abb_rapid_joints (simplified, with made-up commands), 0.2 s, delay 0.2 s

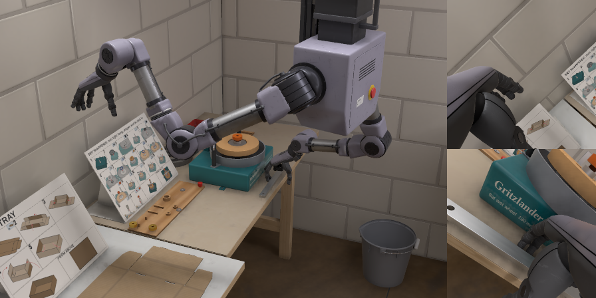R joints -19 10 100 17 -44 -11, 361 -312 14, 0 0 -100, 99 17 0, 71, tips 15 4 124, 24 90 125, 5 89 125, -11 40 66, -27 37 59. L joints 54 27 96 28 -112 3, 593 425 527, 0 0 -100, -100 0 0, 96, tips 15 12 123, 26 -105 124, 5 -106 125, -16 -106 122, -40 -102 103. Torso joints 663. Base. Camera -682 1638 1202, 51 -75 -43, -83 -56 -1
T_ROB_R: MoveAbsJ [-18.8,10.5,99.6,16.7,-44.0,-11.1], v10, fine, tool0;
T_ROB_R: g_MoveTo 70.7;
T_ROB_R: Set_thumb [15.1,3.8,124.2];
T_ROB_R: Set_index [24.5,90.3,125.1];
T_ROB_R: Set_middle [5.0,88.6,124.9];
T_ROB_R: Set_ring [-11.3,39.9,65.7];
T_ROB_R: Set_little [-27.0,37.4,59.4];
T_ROB_L: MoveAbsJ [53.6,27.0,96.5,28.1,-112.3,3.2], v10, fine, tool0;
T_ROB_L: g_MoveTo 96.0;
T_ROB_L: Set_thumb [15.0,12.0,123.1];
T_ROB_L: Set_index [25.9,-105.4,124.4];
T_ROB_L: Set_middle [5.0,-106.2,125.3];
T_ROB_L: Set_ring [-16.1,-106.3,121.7];
T_ROB_L: Set_little [-39.7,-102.0,103.2];
Set_torso [663.1];
Set_base [0.0,0.0,0.0];

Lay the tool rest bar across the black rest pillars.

T_ROB_R: MoveAbsJ [-17.8,10.3,98.8,17.2,-44.2,-12.0], v20, fine, tool0;
T_ROB_R: g_MoveTo 43.9;
T_ROB_R: Set_thumb [15.2,19.0,124.2];
T_ROB_R: Set_index [23.1,75.1,125.1];
T_ROB_R: Set_middle [5.0,74.0,124.7];
T_ROB_R: Set_ring [-11.5,40.1,65.2];
T_ROB_R: Set_little [-27.5,38.1,58.8];
T_ROB_L: MoveAbsJ [53.5,27.1,96.5,28.1,-112.4,3.2], v10, fine, tool0;
Set_base [-0.1,0.2,0.0];
